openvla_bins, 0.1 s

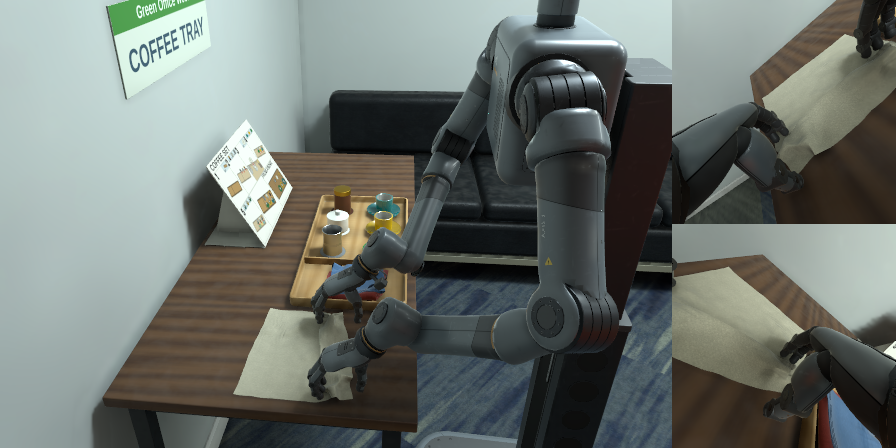R 7 224 1311, 1 88 47, -99 -5 11, 73, tips 17 2 123, 28 91 125, 6 92 124, -17 92 121. L 9 331 1123, 2 86 51, 99 5 -11, 61, tips 17 -7 124, 27 -85 125, 6 -85 125, -16 -85 121. Base. Camera 868, -2 -87 -49

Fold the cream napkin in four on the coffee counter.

127 125 127 128 128 128 134 128 130 128 128 125 128 128 126 128 128 126 128 128 125 127 128 127 128 111 128 126 128 128 130 128 128 130 128 128 130 128 128 128 128
